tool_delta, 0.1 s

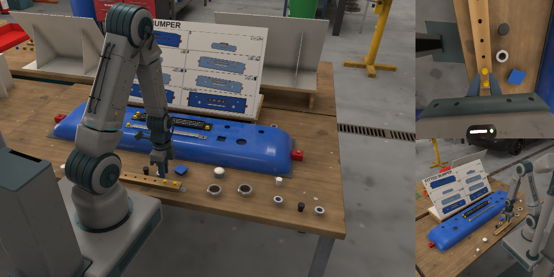R -159 824 960, 0 100 0, 26 0 97, 19. Base. Camera 890, 0 57 82, 100 0 0

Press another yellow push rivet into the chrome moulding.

R499501500 B500500500
